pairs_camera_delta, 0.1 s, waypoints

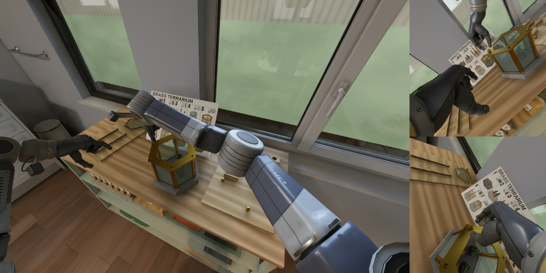R -220 -2 656, 0 76 65, -25 -63 73, 13, tips 16 27 124, 16 67 125, 7 44 65, -10 42 58, -22 40 52. L -410 77 594, 22 54 81, -60 73 -33, 51, tips 15 -2 124, 15 -92 125, 6 -44 74, -10 -40 66, -21 -39 60. Base. Camera 651, 0 -76 -66

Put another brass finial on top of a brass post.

R: position x=+15 y=-12 z=-22 rotation rx=+0.0 ry=+0.2 rz=+0.2 grip=+1 thumb thumb_x=+0 thumb_y=-1 thumb_z=+0 index index_x=-1 index_y=+1 index_z=+0 middle middle_x=+0 middle_y=-1 middle_z=+7 ring ring_x=+0 ring_y=-1 ring_z=+3 little little_x=+0 little_y=-1 little_z=+4 | L: position x=-1 y=+0 z=-1 grip=+1 thumb thumb_x=+0 thumb_y=+0 thumb_z=+0 index index_x=+0 index_y=+0 index_z=+0 middle middle_x=+0 middle_y=+0 middle_z=+0 ring ring_x=+0 ring_y=+0 ring_z=-1 little little_x=+0 little_y=+0 little_z=+0 | base forward=+0 left=+1 turn_left=+0.0
